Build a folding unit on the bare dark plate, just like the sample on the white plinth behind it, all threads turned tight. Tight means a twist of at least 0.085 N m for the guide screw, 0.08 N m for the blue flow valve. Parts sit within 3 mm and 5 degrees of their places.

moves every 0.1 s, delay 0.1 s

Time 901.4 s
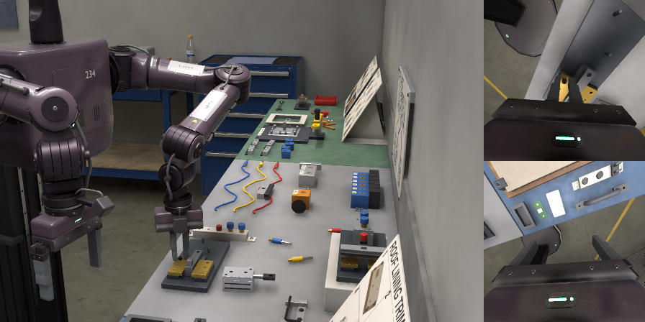C518 R428624466500600500456500410110e360523461 L463664563500600500598500520015e494568623

L500499502
hold
hold
L500499501499505500500
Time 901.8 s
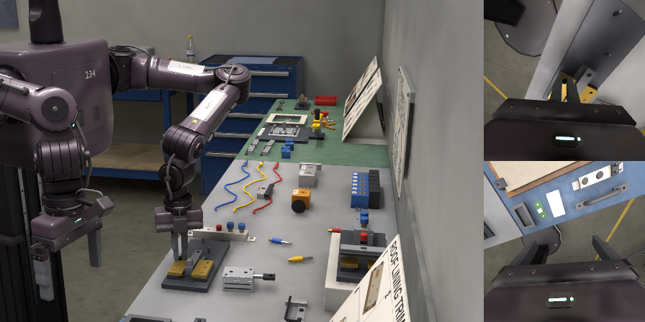C518 R428624466500600500456500410110e360523461 L463664563500600500598500520008e494568623

L500500501499512500500
L500500501500525500500
L500500501500541500500
L500500502500551500500e501488495
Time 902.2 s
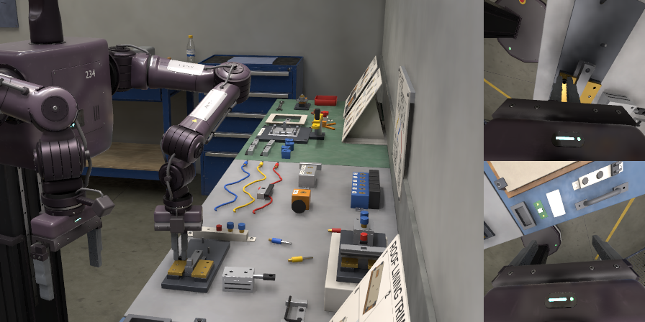C518 R428624466500600500456500410110e360523461 L463664563500600500598500481008e494567623

L500500502500554500500
L500500502500555500500
L500500502500554500500e500486492
L499500502500554499500
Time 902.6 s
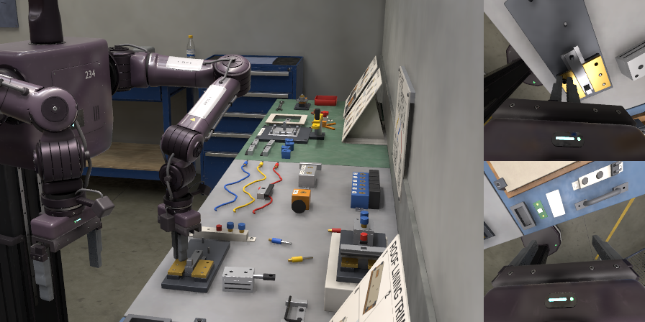C518 R428624466500600500456500410110e360523461 L463664563500600500561500421008e494563621

L499500502500555499500
L499500502500555500500
L499500502500555500500e498486490
L499500502500555500500
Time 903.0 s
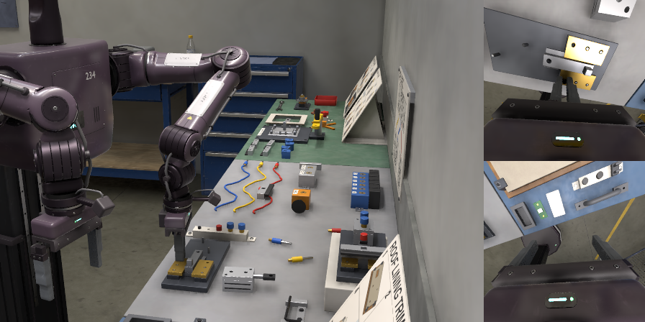C518 R428624466500600500456500410110e360524461 L463664563500600500472500404008e494555617

L499500502500554500500
L499500502500555500500e497485490
L499499502500555500500e497489491
L500499502500555500500e499497498
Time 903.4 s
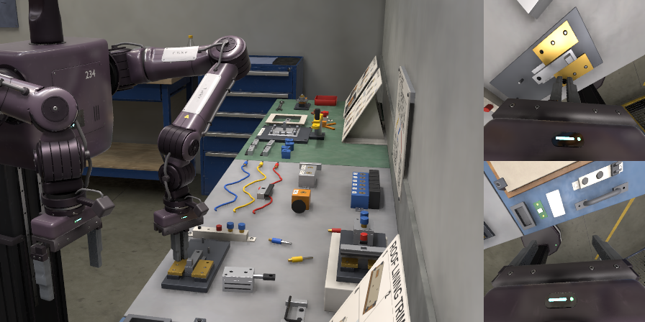C518 R428624466500600500456500410110e360523461 L463664562500600500415500447008e493550614

L500499502500554500500e499500498
L500499502500554500500e500500500
L500499502500555500500e500499499
L500499502500555500500e500501500
